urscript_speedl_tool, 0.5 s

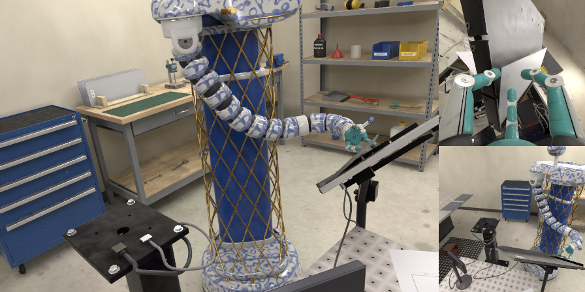R 496 531 1210, 3 -5 -100, -91 -41 -1, 40, tips 0 -31 147, 23 13 146, -23 14 146. Camera 613, -4 37 93, 99 11 0

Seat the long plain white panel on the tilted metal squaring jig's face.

speedl(in_tool([0.013, 0.011, -0.061, 0.00, 0.00, 0.00]), a=5)
rq_move(187)
set_thumb([0.000, 0.002, 0.000])
set_index([0.000, 0.000, 0.000])
set_middle([0.000, 0.000, 0.000])
